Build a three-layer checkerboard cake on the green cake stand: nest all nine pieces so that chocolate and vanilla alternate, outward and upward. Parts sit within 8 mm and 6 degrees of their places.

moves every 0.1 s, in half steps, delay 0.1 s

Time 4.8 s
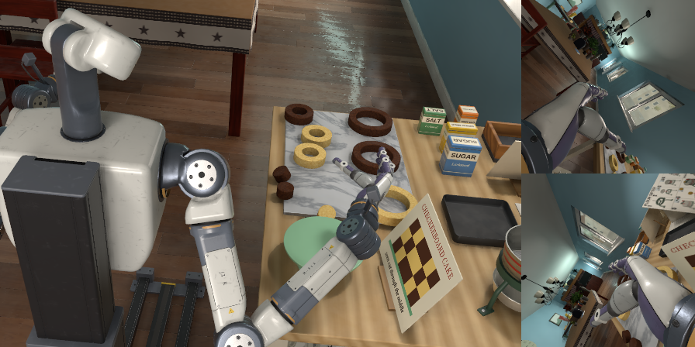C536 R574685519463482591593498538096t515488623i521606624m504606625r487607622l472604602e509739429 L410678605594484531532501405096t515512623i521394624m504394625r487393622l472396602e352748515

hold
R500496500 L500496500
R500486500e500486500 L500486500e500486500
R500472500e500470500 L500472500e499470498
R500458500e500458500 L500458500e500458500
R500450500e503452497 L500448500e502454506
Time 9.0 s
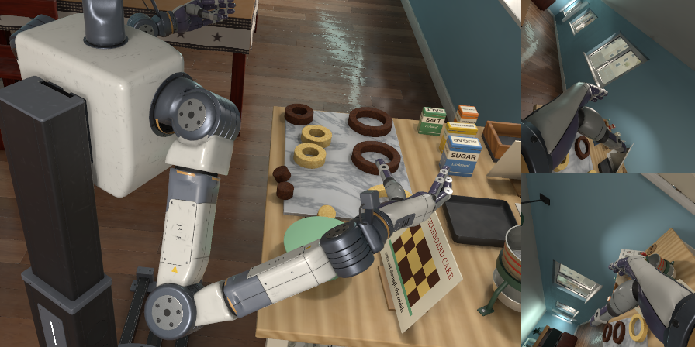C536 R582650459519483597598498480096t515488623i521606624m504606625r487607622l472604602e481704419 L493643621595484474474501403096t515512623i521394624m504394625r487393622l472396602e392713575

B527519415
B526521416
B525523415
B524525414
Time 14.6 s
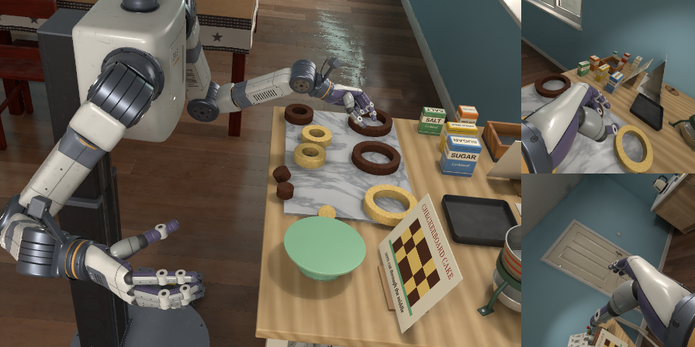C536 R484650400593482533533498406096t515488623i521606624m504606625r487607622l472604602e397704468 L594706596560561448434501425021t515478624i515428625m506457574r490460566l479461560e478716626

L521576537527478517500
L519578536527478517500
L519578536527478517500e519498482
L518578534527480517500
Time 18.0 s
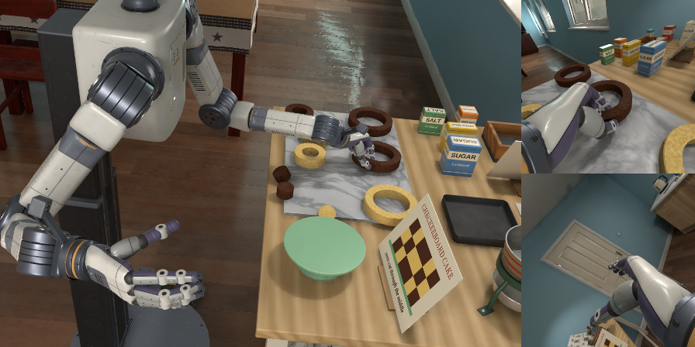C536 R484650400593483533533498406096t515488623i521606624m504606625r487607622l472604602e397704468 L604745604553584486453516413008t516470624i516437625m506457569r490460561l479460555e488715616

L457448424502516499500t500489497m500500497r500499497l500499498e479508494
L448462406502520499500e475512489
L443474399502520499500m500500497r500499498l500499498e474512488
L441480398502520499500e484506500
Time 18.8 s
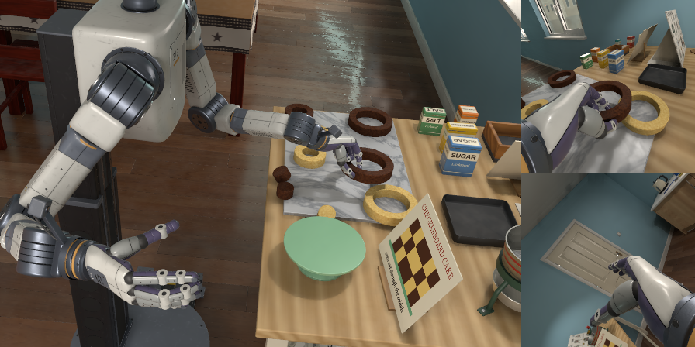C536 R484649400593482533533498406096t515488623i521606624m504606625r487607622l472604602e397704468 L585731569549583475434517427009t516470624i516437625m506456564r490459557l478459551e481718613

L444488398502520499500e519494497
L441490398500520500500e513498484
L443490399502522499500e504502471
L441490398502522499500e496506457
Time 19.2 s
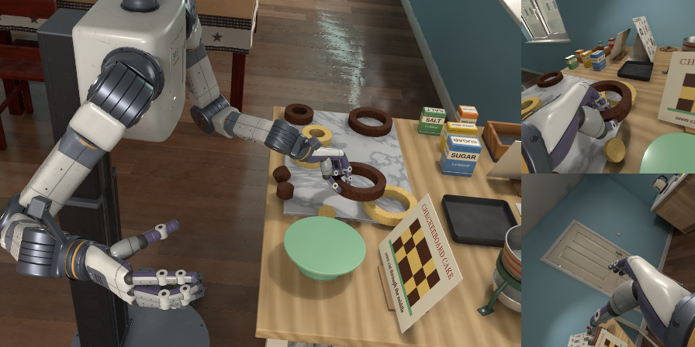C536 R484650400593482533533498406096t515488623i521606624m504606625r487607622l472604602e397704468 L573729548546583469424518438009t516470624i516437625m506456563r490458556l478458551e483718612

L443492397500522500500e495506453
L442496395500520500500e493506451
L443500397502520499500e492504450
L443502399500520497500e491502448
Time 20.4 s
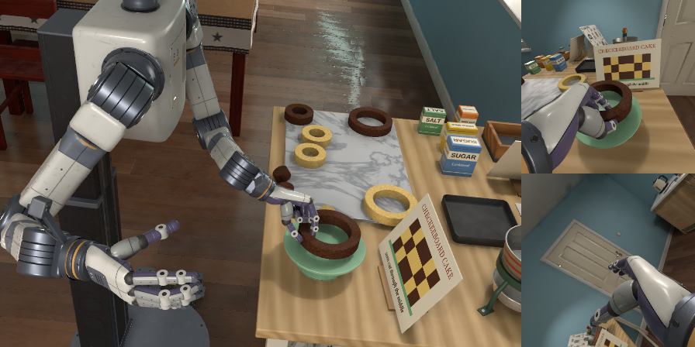C536 R484650400593482533533498406096t515488623i521606624m504606625r487607622l472604602e397704468 L547730501536583457409520463009t516470624i516437625m506456563r490457556l478458551e485717590

L500498500
hold
hold
hold
L496506501502500499500
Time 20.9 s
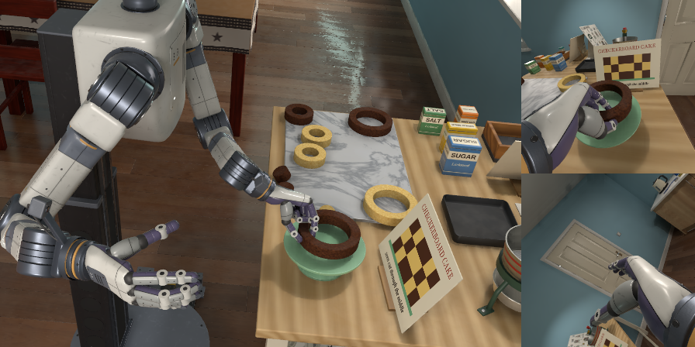C536 R484650400593482533533498406096t515488623i521606624m504606625r487607622l472604602e397704468 L547730501535583457409520463009t516470624i516437625m506456563r490457556l478458551e486717590

L494514502
L494518502503500497500
L496516501
L498514501
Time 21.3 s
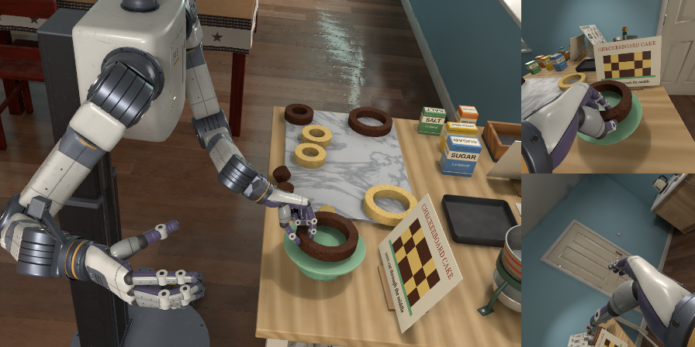C536 R484650400593482533533498406096t515488623i521606624m504606625r487607622l472604602e397704468 L546733501536583458409521464009t516470624i516437625m506456563r490457556l478458551e485718591

L500512500
L500508500
L500504500
hold
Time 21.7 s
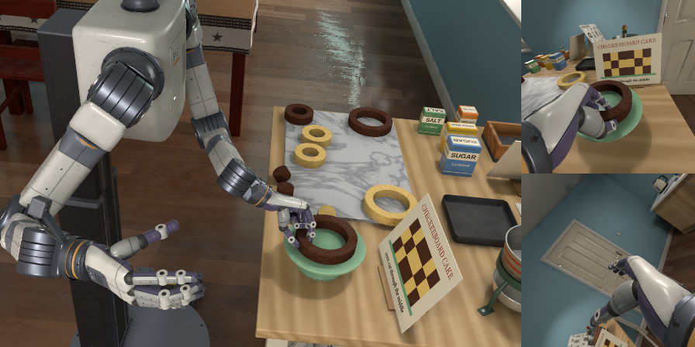C536 R484650400593482533533498406096t515488623i521606624m504606625r487607622l472604602e397704468 L546735501536583459409521464009t516470624i516437625m506456563r490457556l478458551e484718591

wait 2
L500500500t499494499i501507498
L500502500t501500500i500501500
Lt500502500i500498500
L498498501t500504500i500496500
L500484500t499507500i500493500m500500502r500501502l500501501
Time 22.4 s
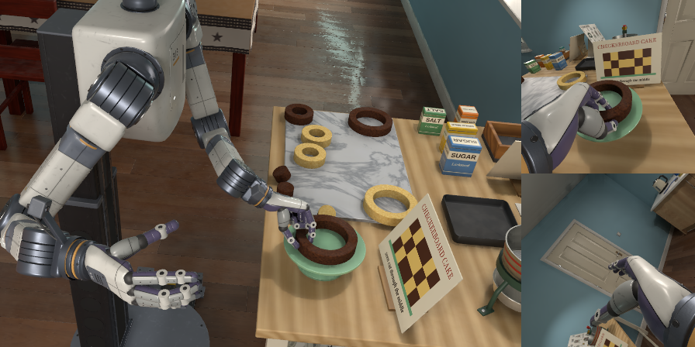C536 R484650400593482533533498406096t515488623i521606624m504606625r487607622l472604602e397704468 L546735501536583459409521464012t516472624i516435625m506456563r490457556l478458551e484718591

L500468503501498502500t500502500i500498500m500501505
L503450519500496503500t500512500i500488500m500501507r500502506l501502505e511498504
L502442540497494503500t500522500i500478500m500501507r500501504l501501503e511498519
L506450573497492503500t500529500i500471500m500500505l500501503e503502544
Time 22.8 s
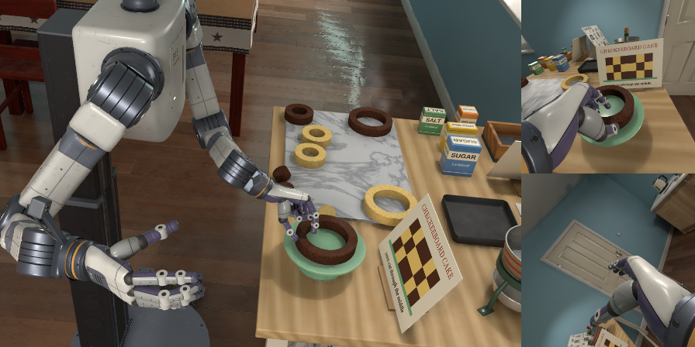C536 R484650400593482533533498406096t515488623i521606624m504606625r487607622l472604602e397704468 L546729503536584459410521463020t515477624i516429625m506457568r490459558l478459553e485718591

L508470597498490504500t500524500i500477499m500500504r500500502l501502503e493506563
L508488610497488505500t500517498i500485497e485506580
L509498612495488504500i500493498r500500502l501501503e482502585
L508504610495488504500r500500502e477498589
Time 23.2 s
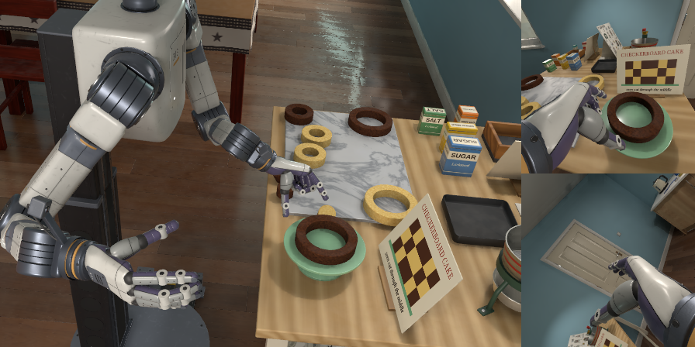C536 R484650400593482533533498406096t515488623i521606624m504606625r487607622l472604602e397704468 L547722523537584459412517455068t515510624i515397624m506457574r490460563l479462557e484718603

L508508610498488504500r500500502e475494589
L508512610498486504500r500500502l500499501e473488590
L508514610497486505500r500500502e470482590
L509516612497488505500e467476592
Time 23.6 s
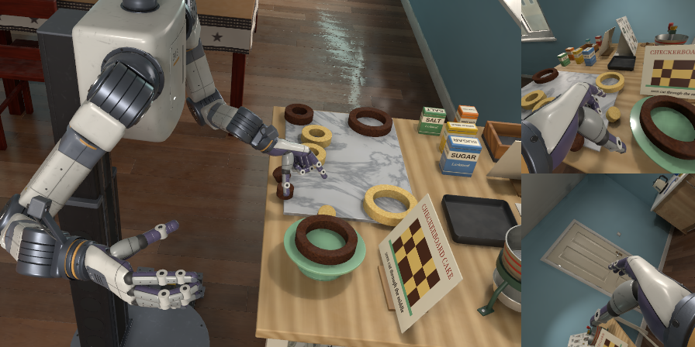C536 R484650400593482533533498406096t515488623i521606624m504606625r487607622l472604602e397704468 L549724546538584461416513447072t515512623i515394624m506457574r490460565l479461559e479717621

L508516610497488505500e467470592
L508518613498488504500e467464592
L508518610497488503500e466458588
L508520610495488504500e465452586
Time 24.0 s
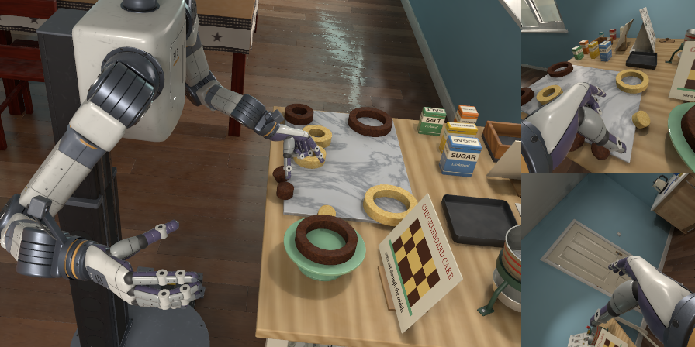C536 R484650400593482533533498406096t515488623i521606624m504606625r487607622l472604602e397704468 L550727568538584462420509440072t515512623i515394624m506457574r490460566l479461559e472711640

L508520610497486505500e467444582
L508522610497486505500e469440578
L508522610498488504500e470436574
L508524610498488504500e472432570
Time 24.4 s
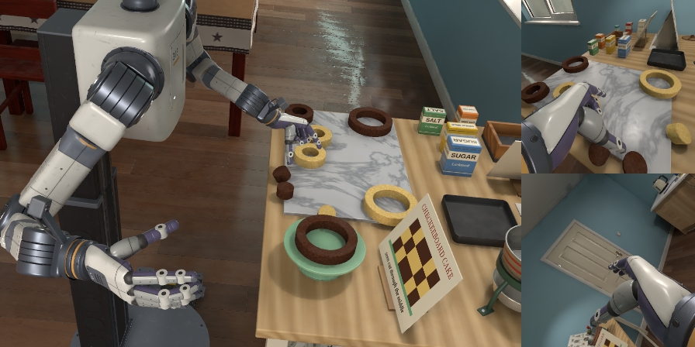C536 R484650400593482533533498406096t515488623i521606624m504606625r487607622l472604602e397704468 L552732591539584463426505433072t515512623i515394624m506457574r490460566l479461559e465700657

L508524610497488505500e474428563
L508524607495488504500e478428555
L507524603497490503500e483432548
L507520577500492503500e488452533
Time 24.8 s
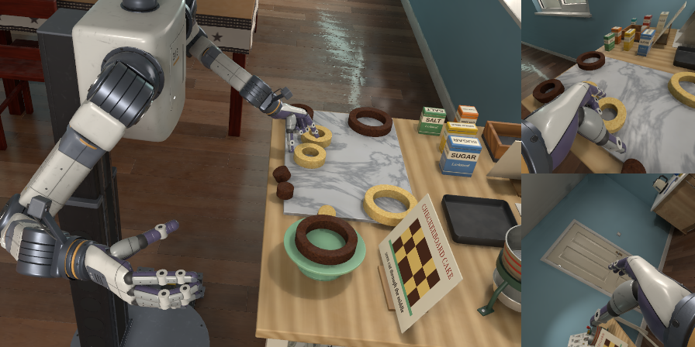C536 R484650400593482533533498406096t515488623i521606624m504606625r487607622l472604602e397704468 L553736613539584463431501428072t515512623i515394624m506457574r490460566l479461559e460686670

L504514549e495468519
L502506524e498482510
L500504513
hold
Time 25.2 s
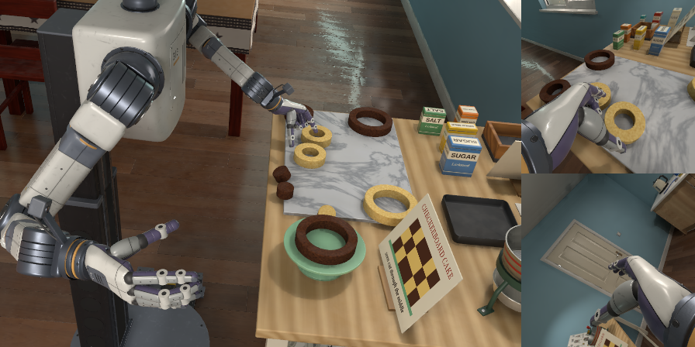C536 R484650400593482533533498406096t515488623i521606624m504606625r487607622l472604602e397704468 L554739622539585464433500426072t515512623i515394624m506457574r490460566l479461559e459678675

hold
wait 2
L506502492
L514508483
L524514472
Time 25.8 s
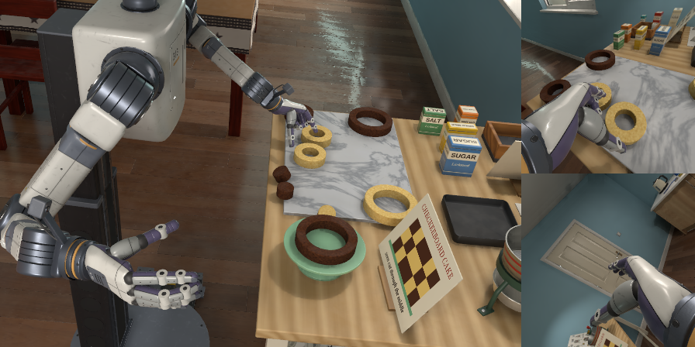C536 R484650400593482533533498406096t515488623i521606624m504606625r487607622l472604602e397704468 L554739622539585465433500426072t515512623i515394624m506457574r490460566l479461559e459679674

L527520467
L522530474
L512538483
L504532492
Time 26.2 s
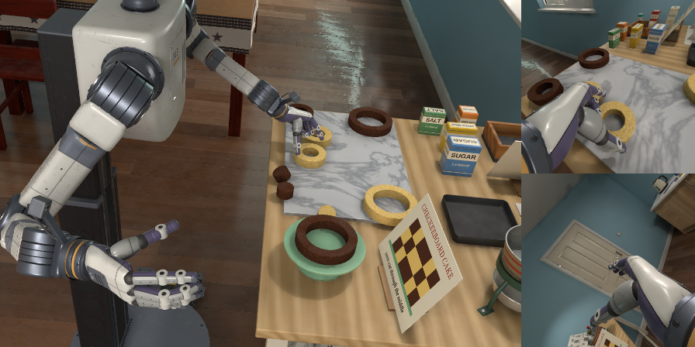C536 R484650400593482533533498406096t515488623i521606624m504606625r487607622l472604602e397704468 L559743616539585465433500426072t515512623i515394624m506457574r490460566l479461559e461688668

L500520497t500490502i500510502
Li500511502
Lt500493501
Lt500494502
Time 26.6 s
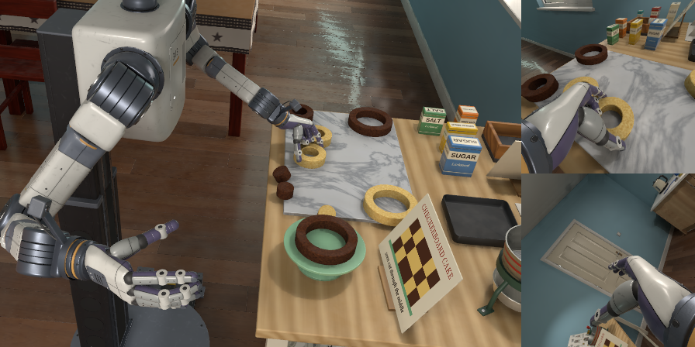C536 R484650400593482533533498406096t515488623i521606624m504606625r487607622l472604602e397704468 L560748615539585465433500426066t515509624i516399625m506457574r490460566l479461559e461691666

L500498500t500489503i500510503m500500498r500500498l500500499
Lt500484503i500515503m500500497r500500497l501500497
L500500500m500500497
Lm500500497r500500497l501499497
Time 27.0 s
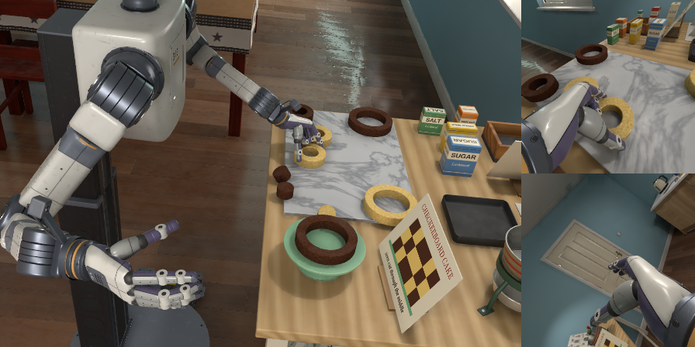C536 R484650400593482533533498406096t515488623i521606624m504606625r487607622l472604602e397704468 L560747615539585465433500426066t516508624i515399625m506457572r490460564l479461558e461691666

Lm500500497r500500497
Lm500500497l500500498
L500494500m500500497r500500497l500500498
L500480500
L501460486500502500500m500500497r500499497l500499498e512486511
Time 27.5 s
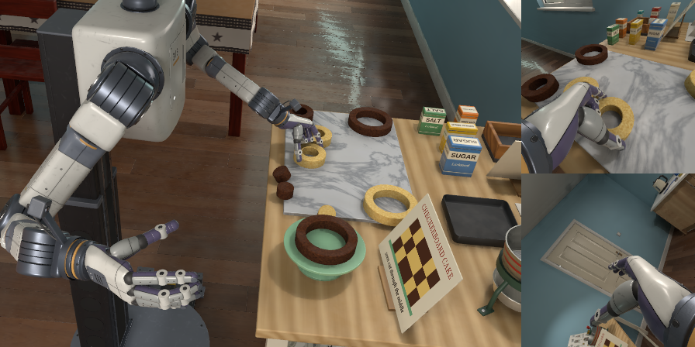C536 R484650400593482533533498406096t515488623i521606624m504606625r487607622l472604602e397704468 L560747615539585465433500426065t515508624i515400625m506457568r490460560l479460554e461691666

L502446465500504500500e521492506
L503440438500508500500
L503444412500512500500m500499498r500499498l500499498
L504452395500514500500
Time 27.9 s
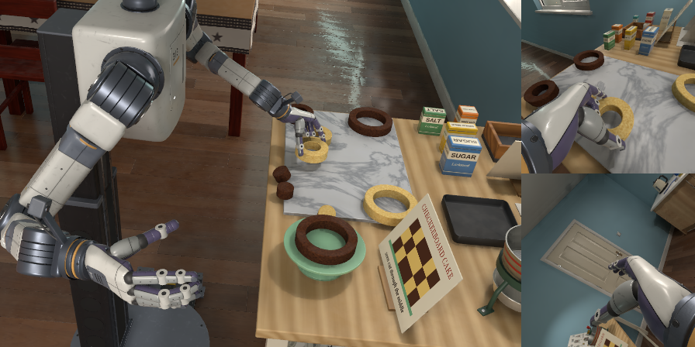C536 R484649400593482533533498406096t515488623i521606624m504606625r487607622l472604602e397704468 L560738609538585464431500428065t515508624i515400625m506457565r490459558l479459552e465690666

L503462388500516500500e547550443
L504468385500516500500m500499499r499499499e550550438
L504472385497516500500e551548429
L504476385497516500500e550546422
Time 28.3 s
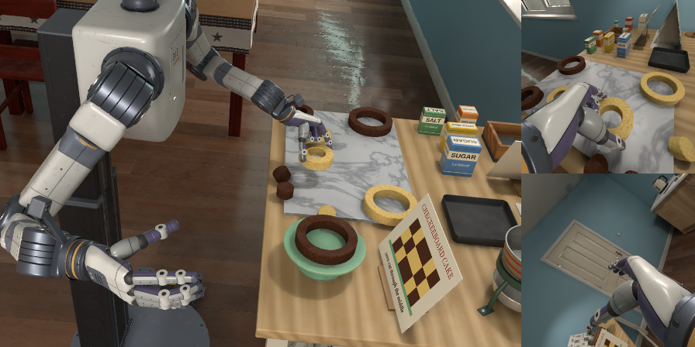C536 R484650400593482533533498406096t515488623i521606624m504606625r487607622l472604602e397704468 L561730587535585460424500435066t515508624i515400625m506455563r490458556l478459551e474700655

L502476384500516500500e553540417
L501478382500516500500e552534413
L504480385500514500500e551526411
L504484385500514500500e548520411
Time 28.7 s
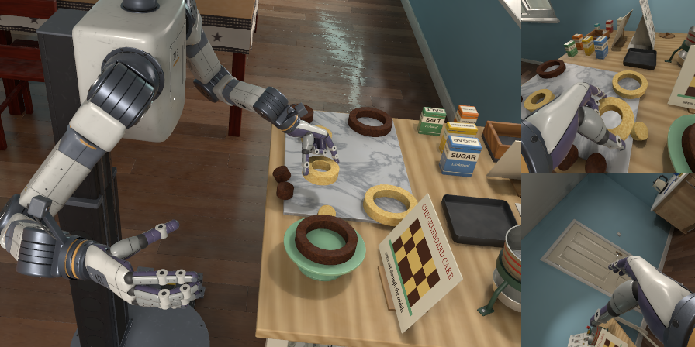C536 R484649400593482533533498406096t515488623i521606624m504606625r487607622l472604602e397704468 L561725563530585456417500444066t515508624i515400625m506455563r490458556l478459551e484709639

L504484382500514500500e547516409
L502488384498516501500e541510409
L504492382499516498500e537506410
L504500385499514498500e532500414
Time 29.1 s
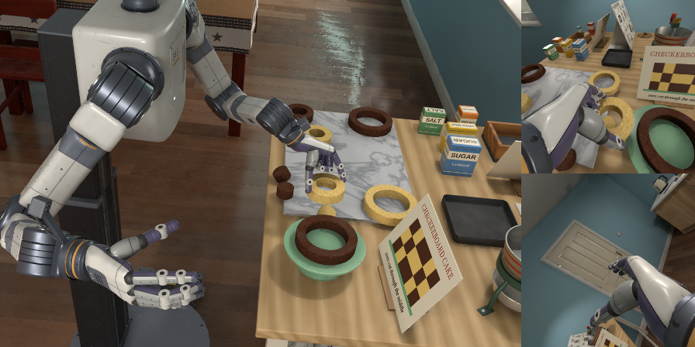C536 R484650400593482533533498406096t515488623i521606624m504606625r487607622l472604602e397704468 L562722539525585453412500453066t515508624i515400625m506455563r490458556l478459551e494712620

L502506384500514500500e527496413
L501510401500512500500e521496425
L501510429e512496446
L501508460
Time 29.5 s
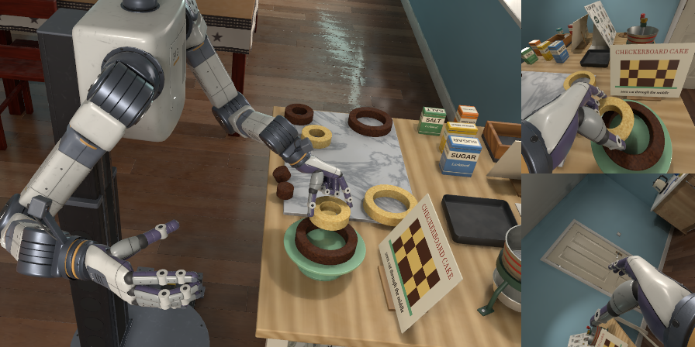C536 R484650400593482533533498406096t515488623i521606624m504606625r487607622l472604602e397704468 L562723517521585451408500461066t515508624i515400625m506455563r490458556l478459551e499712603

L500504482497502500500
L499502493
hold
hold
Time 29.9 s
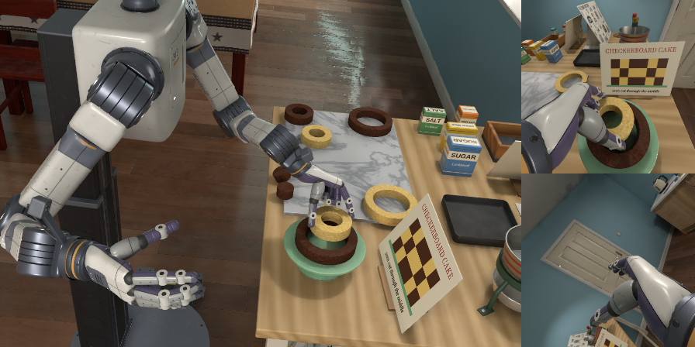C536 R484650400593482533533498406096t515488623i521606624m504606625r487607622l472604602e397704468 L562724511520584450407500463066t515508624i515400625m506455563r490458556l478459551e500711599

L500500500
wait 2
L495502491503500500500
L492502484504500499500
L491504479t499485502r500499500
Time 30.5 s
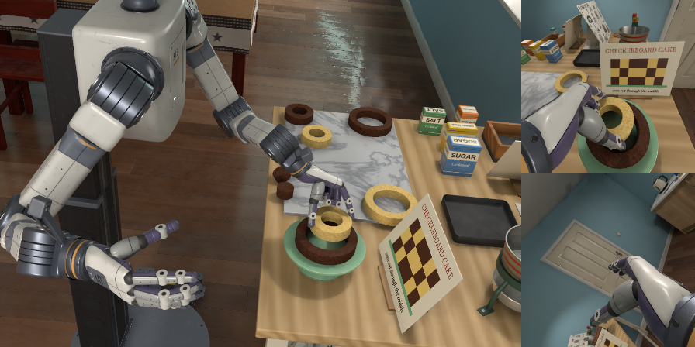C536 R484650400593482533533498406096t515488623i521606624m504606625r487607622l472604602e397704468 L562724511520585450407500463066t515508624i515400625m506455563r490458556l478459551e500711598

L493506485503500497500
L495506491
L497508497
L500510500
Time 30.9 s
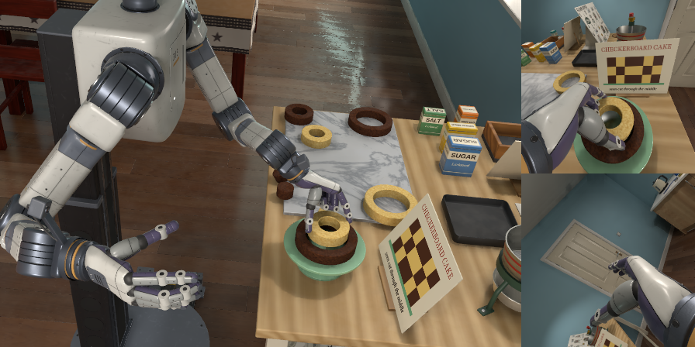C536 R484650400593482533533498406096t515488623i521606624m504606625r487607622l472604602e397704468 L561725507521585452407502463066t514508624i515400625m506455563r490457556l478459551e500711595

L500514500
L500514500
L500514500
L500510500
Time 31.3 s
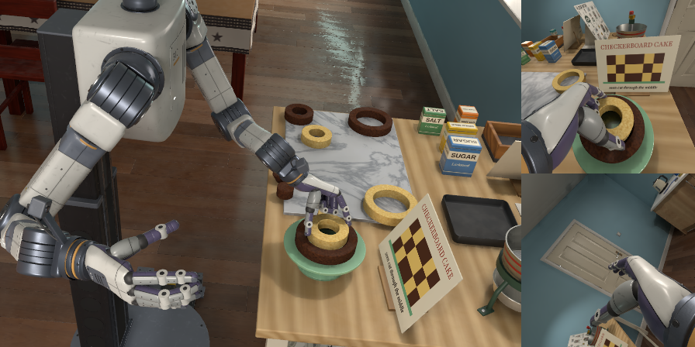C536 R484650400593482533533498406096t515488623i521606624m504606625r487607622l472604602e397704468 L561728507521585452407502463066t514508624i515400625m506455563r490457556l478459551e499712596

L500508500
Lt501485503
hold
hold
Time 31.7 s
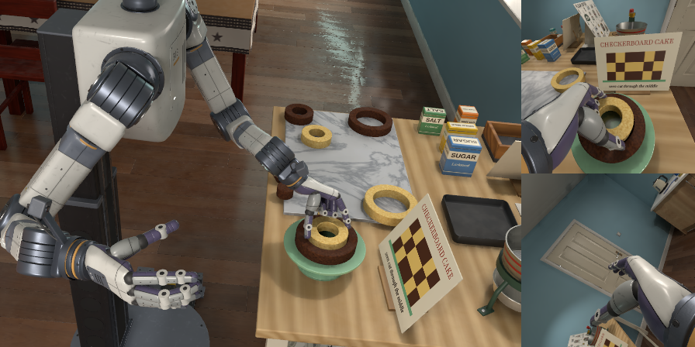C536 R484650400593482533533498406096t515488623i521606624m504606625r487607622l472604602e397704468 L561730507521585452407502463066t514508624i515400625m506455563r490457556l478459551e498712596

L500502500t501492502i500507502
Lt499500500i500500501
Lt500502500i500498500
L500496500t500504499i500497499
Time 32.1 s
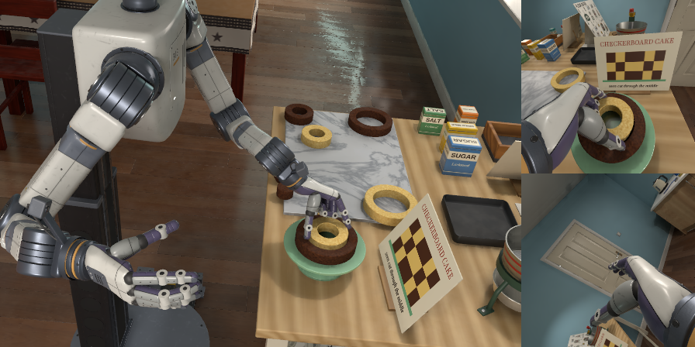C536 R484650400593482533533498406096t515488623i521606624m504606625r487607622l472604602e397704468 L561730507521585452407502463068t514510624i515398625m506455563r490457556l478459551e498712596

L500484500t500504498i500495498m500501503r500501502l500501501
L498468504500498500500t501495501i500506501m500502512r500503510l501502509e512494498
L493448519500496500500t501486501i500516501l501502509e512494505
L485440541501494502500t501483501i500517501e507498518
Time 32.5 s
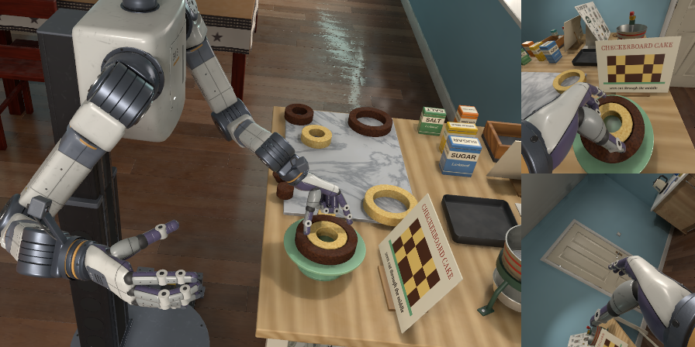C536 R484650400593482533533498406096t515488623i521606624m504606625r487607622l472604602e397704468 L560725508522585452408502462066t515509623i515400625m506457570r490459562l479461556e499712595

L473458571503490503500t500486500i500512500e490506542
L463484593503488503500t500495500e474512563
L459508604503488503500t500498500i500502500e460516580
L457520605501488502500t500494500i500506500m500500499r500500499l500500499e452514586
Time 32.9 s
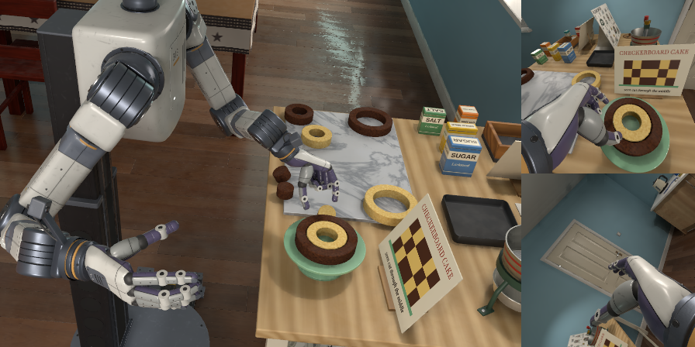C536 R484650400593482533533498406096t515488623i521606624m504606625r487607622l472604602e397704468 L555718523523586455410501456043t515494624i515415625m506457574r490460566l479461560e498713603

L459530604503486503500t500496500i500501500m500499500r500500501l500501500e446510589
L461534600503486503500t500495500i500504500m500500499r501500500l500500499e443502588
L461536600503488503500t499500500i500498500m500500501r500500501l500500501e440496591
L461538600503488503500e437490594
